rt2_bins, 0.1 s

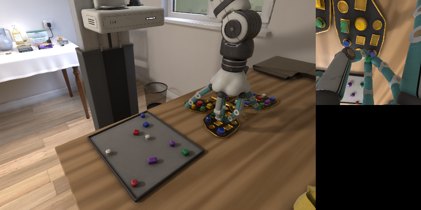R 664 50 59, 0 0 -100, 74 -67 0, 12, tips 0 -14 147, 108 -35 134, 8 11 147, -9 12 147, -107 -35 134. Camera 931 -385 385, -70 50 -52, 59 81 -2

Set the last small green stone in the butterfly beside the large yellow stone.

0 129 141 124 128 128 128 255 128 128 128 128 128 128 128 128 128 128 128 128 128 128 128
